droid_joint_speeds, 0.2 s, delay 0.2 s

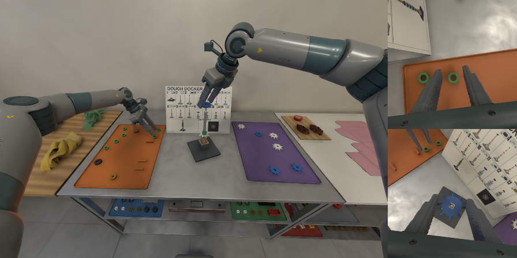R joints 108 29 -88 99 -84 75 28, 661 -36 310, 30 30 -90, 70 -71 0, 57. L joints 94 37 -111 63 -54 66 -75, 747 262 60, 0 -43 -90, -100 0 0, 43. Torso joints 704. Base. Head 1 40. Camera 142 3 589, 77 2 -64, 2 -100 0

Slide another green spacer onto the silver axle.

[-0.04, 0.01, -0.02, 0.02, -0.04, -0.03, 0.01, 0.59, -0.10, -0.02, 0.01, -0.06, -0.01, -0.06, -0.06, 0.67, 0.000, 0.000, 0.000, 0.00, 0.00, 0.00]
